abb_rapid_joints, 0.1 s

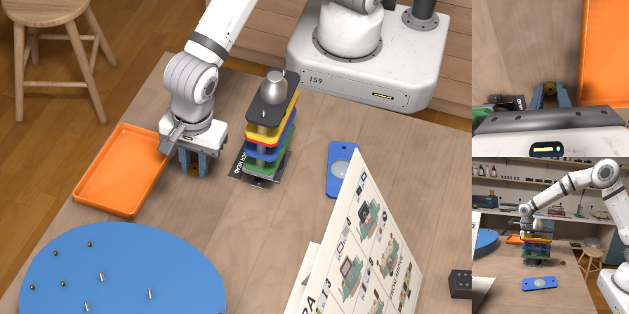R joints 18 33 93 -1 55 -16, 574 -174 15, 1 0 -100, -3 -100 0, 23. Torso joints 400. Camera 1325 142 1011, -61 -19 -76, -32 95 2
MoveAbsJ [17.6,33.5,92.5,-0.5,55.3,-15.5], vmax, fine, tool0;
g_MoveTo 23.1;
Set_torso [400.3];

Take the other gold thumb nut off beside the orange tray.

g_MoveTo 36.1;
